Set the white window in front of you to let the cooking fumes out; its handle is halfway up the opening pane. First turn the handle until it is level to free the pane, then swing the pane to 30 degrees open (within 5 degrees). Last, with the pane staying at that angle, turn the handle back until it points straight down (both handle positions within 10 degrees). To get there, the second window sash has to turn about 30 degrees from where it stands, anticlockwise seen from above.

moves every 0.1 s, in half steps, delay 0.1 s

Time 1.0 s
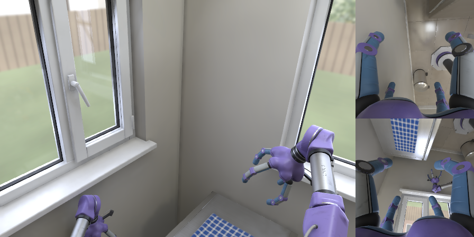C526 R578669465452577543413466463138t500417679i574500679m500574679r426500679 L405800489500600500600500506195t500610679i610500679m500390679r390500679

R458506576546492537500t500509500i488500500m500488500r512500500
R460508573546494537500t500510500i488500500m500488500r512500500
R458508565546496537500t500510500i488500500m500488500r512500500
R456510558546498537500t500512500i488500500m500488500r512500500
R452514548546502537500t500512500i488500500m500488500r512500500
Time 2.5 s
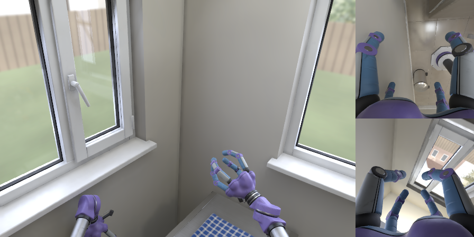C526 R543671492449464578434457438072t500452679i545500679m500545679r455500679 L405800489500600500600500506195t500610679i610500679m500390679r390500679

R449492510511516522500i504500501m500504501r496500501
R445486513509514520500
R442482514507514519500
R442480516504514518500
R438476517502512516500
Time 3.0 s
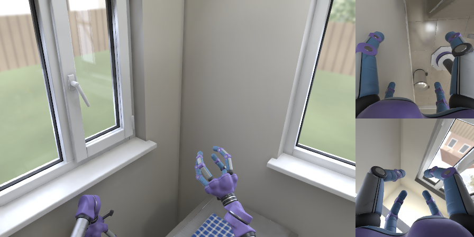C526 R529667495467452581435450444074t500453679i547500679m500547679r453500679 L405800489500600500600500506195t500610679i610500679m500390679r390500679

R439472519500512516500
R439468521495512515500
R439464519493512514500
R435458520491510512500
R429454523486508510500
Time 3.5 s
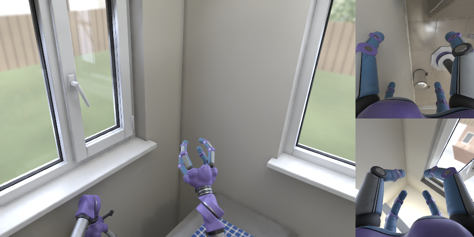C526 R515658500480453586436440452074t500453679i547500679m500547679r453500679 L405800489500600500600500506195t500610679i610500679m500390679r390500679

R421450523483506506500
R409446524481500498500
R395442525479494491500
R385438525479490482500
R377436521480486478500
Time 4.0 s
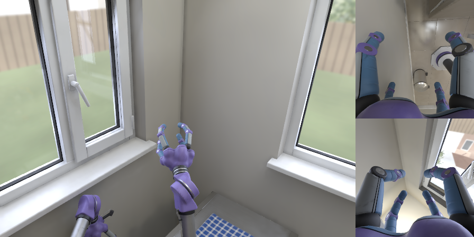C526 R489644506477468592434436462074t500453679i547500679m500547679r453500679 L405800489500600500600500506195t500610679i610500679m500390679r390500679

R375438517482482476500
R374440515481480472500
R372440514481480470500
R371440512479480470500
R370444508479482470500
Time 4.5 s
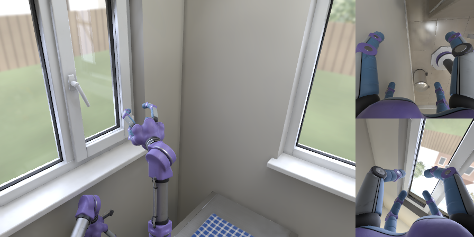C526 R451627510455495589425448459074t500453679i547500679m500547679r453500679 L405800489500600500600500506195t500610679i610500679m500390679r390500679

R373448503477484471500
R382454497479486472500
R397462491481488474500
R422474490485492479500
R444482489488494484500
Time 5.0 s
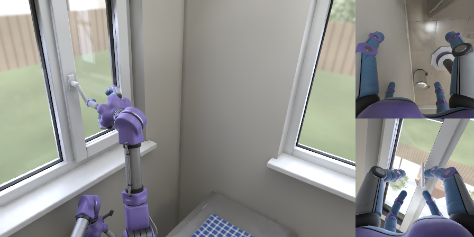C526 R423618507448520583418460458074t500453679i547500679m500547679r453500679 L405800489500600500600500506195t500610679i610500679m500390679r390500679

R465490492491496490500
R481494496495498495500
R492498500
R498500500500500500500
hold
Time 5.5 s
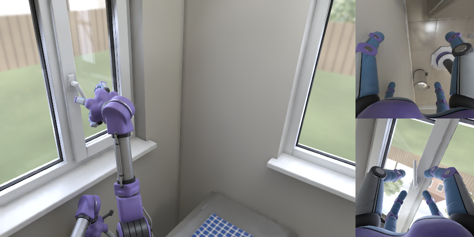C526 R419617506447524582418462458074t500453679i547500679m500547679r453500679 L405800489500600500600500506195t500610679i610500679m500390679r390500679

hold
hold
R492504516t500507500i492500500m500492500r508500500
R479510534t500512500i487500500m500487500r513500500
R465518553502498500500t500512500i487500500m500487500r513500500
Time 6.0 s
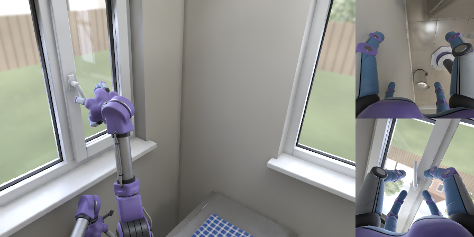C526 R417618510447524581418462458062t500459679i541500679m500541679r459500679 L405800489500600500600500506195t500610679i610500679m500390679r390500679

R455520564t500504499i493500498m500493498r507500498
R453522571t500514494i479500491m500479491r521500491
R453522571502500501500t500505498i492500497m500492497r508500497
R462518558t500513496i483500493m500483493r517500493
R471514544t500495504i509500505m500509505r491500505
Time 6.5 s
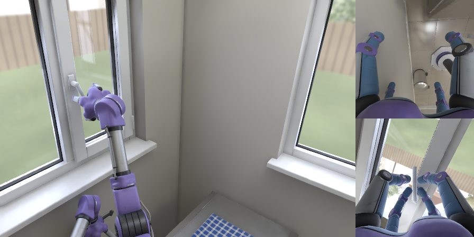C526 R405623527446524581418462457030t500473676i523500674m500523674r477500674 L405800489500600500600500506195t500610679i610500679m500390679r390500679

R480508529
R488504519
hold
R499498502t500499500
Ri501500500m500501500r499500500
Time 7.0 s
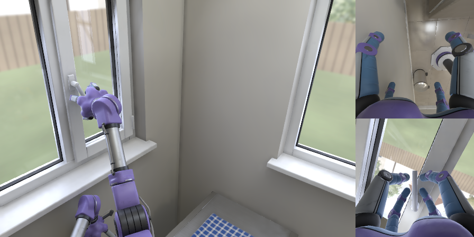C526 R402624532446523581418462457045t500467679i532500679m500532679r468500679 L405800489500600500600500506195t500610679i610500679m500390679r390500679

R500500500
hold
hold
R497500505t500505500i495500500m500495500r505500500
R494500508
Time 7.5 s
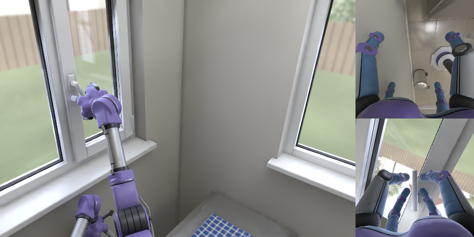C526 R402624532446523581418462457044t500468679i532500679m500532679r468500679 L405800489500600500600500506195t500610679i610500679m500390679r390500679

R495500505502500501500t500505500i495500500m500495500r505500500
Rt500505500i495500500m500495500r505500500
R500502500500500500500t500505500i495500500m500495500r505500500
Rt500505500i495500500m500495500r505500500
Rt500505500i494500500m500494500r506500500
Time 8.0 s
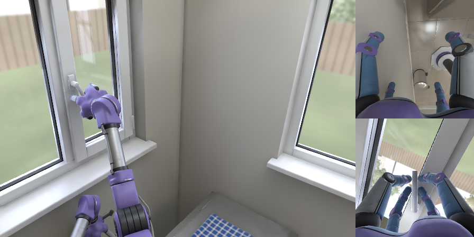C526 R401624533446522581418462456027t500477679i523500679m500524679r476500679 L405800489500600500600500506195t500610679i610500679m500390679r390500679

Rt500505500i494500500m500494500r501500500
Rt500501499i499500499m500498499r502500499
Rt500512493i482500489m499482489r519500489
Rt500523485i467499477m499466476r535501477
R500498500t500531479i459499468m498457466r544501466
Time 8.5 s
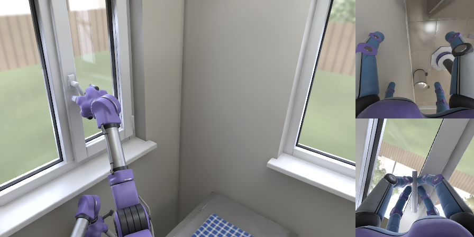C526 R402625533447523581418463457014t500483676i516505676m505517676r486494675 L405800489500600500600500506195t500610679i610500679m500390679r390500679

Rt500528480i463495471m495461469r538506471
R498496500502500500500t500525482i464491471m492462470r529510478
R500496502507500496500r529511478
R504494507512500491500i463490471m491462470r528512478
R510488514521500485500i463488470r529513478
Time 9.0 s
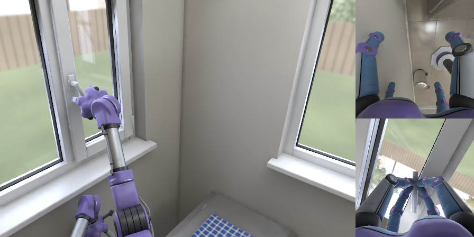C526 R402625533447521582416469454011t500486675i516507676m505516676r489493673 L405800488500600500600500506195t500610679i610500679m500390679r390500679

R513484520528500481500
R516478525532502478500i463493471m495463471r531507475
R516476525534502478500
R516474523534502478500
R516472523534502478500
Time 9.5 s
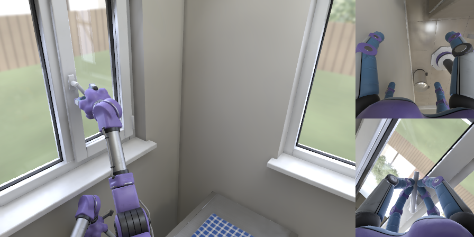C526 R405621537450510586414499450010t500486674i516507676m505517676r489494673 L405800489500600500600500506195t500610679i610500679m500390679r390500679

R515470521534502478500
R513468520536502477500
R512466518536502477500
R510466516534502478500t500522484
R510464514534502478500
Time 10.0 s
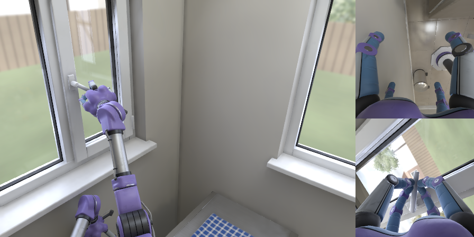C526 R408617540450498587416528453010t500487674i516507676m505517676r489494673 L405800489500600500600500506195t500610679i610500679m500390679r390500679

R509462512534502478500
R506460509534502478500
R506460507536502479500
R503458505536500479500
R503456503534500478500
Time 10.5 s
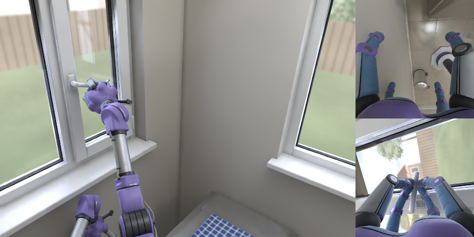C526 R409610543448485584427559466010t500487674i515508675m505517676r489494673 L405800489500600500600500506195t500610679i610500679m500390679r390500679

R500458502530502481500
R500462500527502485500
R498466499522500489500
R497470497517500494500
hold
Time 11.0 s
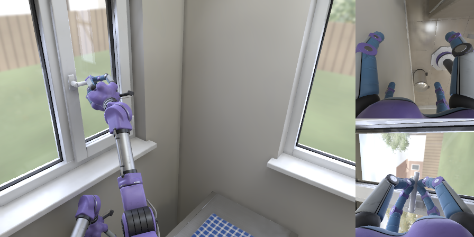C526 R410607543446478581435572476010t500487674i515508675m504517676r489493673 L405800489500600500600500506195t500610679i610500679m500390679r390500679

R497478497506500501500
hold
hold
R506482490501496506500
R519486485496490509500
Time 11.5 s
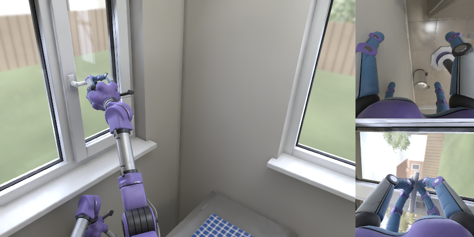C526 R410607543445478581434571475010t500487674i515508676m505517676r489493673 L405800489500600500600500506195t500610679i610500679m500390679r390500679

R540488478494482508500
R556492475495476505500m495462470
R568494474497472505500
R573496477497470505500i463493470
R576496482497468503500
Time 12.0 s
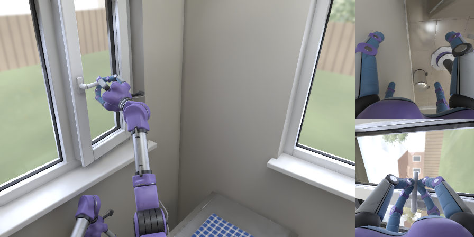C526 R424607537429479567439566456011t500486675i516507676m506517676r489494673 L405800489500600500600500506195t500610679i610500679m500390679r390500679

R577496486496466501500t500523484i463494470
R576498490496468501500
R570498494496472501500
R552498496496480501500m493462471
R534500496496488501500
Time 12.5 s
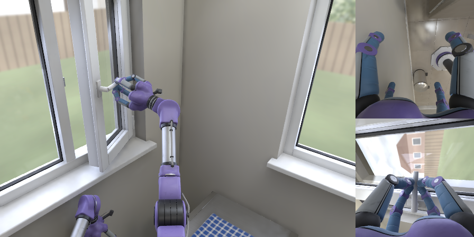C526 R440606535415479549451565442011t500486675i516507676m506516676r489494673 L406800489500600500600500506195t500610679i610500679m500390679r390500679

R516504496488494501500m493463471
R505510497480496503500
R501518496470498505500t500524483
R499528494462500505500i463494470m493463471
R498536492458500504500
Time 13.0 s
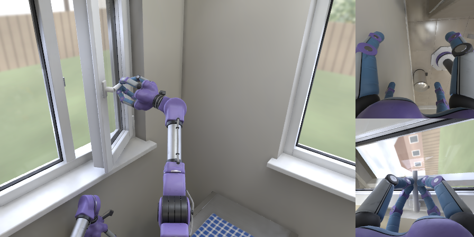C526 R441608535415485551449553432011t500484676i516505677m508515676r489493673 L405800489500600500600500506195t500610679i610500679m500390679r390500679

R498536490458498506500
R498534490458496506500
R497532488458496504500
R498532484456498504500
R498532482456498506500
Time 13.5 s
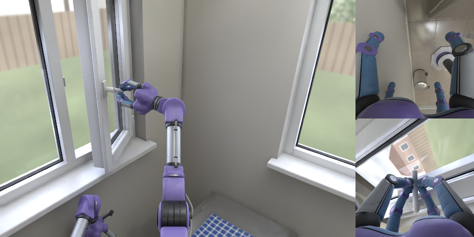C526 R441615532416499554447521418011t500484676i516505676m507515675r489493673 L405800489500600500600500506195t500610679i610500679m500390679r390500679

R495528481458498506500
R495526481458498504500
R495524479458498504500
R496524476458496506500
R496522474456496506500
